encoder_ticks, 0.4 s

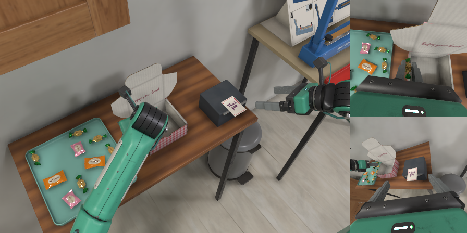R joints 43 56 -5 138 -112 88 49, 508 -280 979, 78 34 -53, 22 -93 -28, 110. L joints 75 20 -56 96 -135 100 51, 704 70 898, 59 -4 -80, -10 -99 -2, 18. Torso joints 412. Base. Camera 206 261 1651, 48 -33 -81, -56 -83 0
2538,2689,1986,3619,776,3051,2609,110,2907,2280,1415,3146,510,3186,2623,18,412,0,0,2048

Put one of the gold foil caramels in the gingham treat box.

2540,2688,1985,3619,776,3052,2610,110,2944,2176,1348,3050,568,3171,2648,14,411,0,0,2048
